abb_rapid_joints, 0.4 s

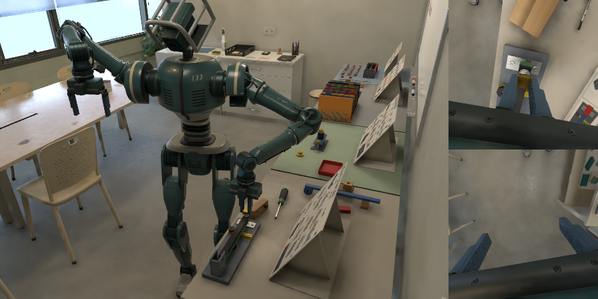R joints -20 138 36 107 -45 84 -142, 390 -253 483, 0 0 -100, 0 100 0, 110. L joints 47 65 -76 115 -117 75 -142, 357 283 96, 1 -1 -100, 24 97 0, 19. Torso joints 492. Base. Camera 1439 435 925, -87 -18 -46, -19 98 -3
T_ROB_R: MoveAbsJ [-19.6,138.1,36.4,106.6,-45.1,84.3,-141.9], vmax, fine, tool0;
T_ROB_R: g_MoveTo 110.0;
T_ROB_L: MoveAbsJ [47.2,64.5,-76.0,115.3,-117.5,74.6,-142.0], vmax, fine, tool0;
T_ROB_L: g_MoveTo 19.0;
Set_torso [492.5];
Set_base [0.0,0.0,0.0];

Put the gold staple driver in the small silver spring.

T_ROB_L: MoveAbsJ [46.9,65.1,-76.0,115.9,-117.7,74.3,-141.7], vmax, fine, tool0;
T_ROB_L: g_MoveTo 12.3;
Set_base [-0.1,0.0,0.0];
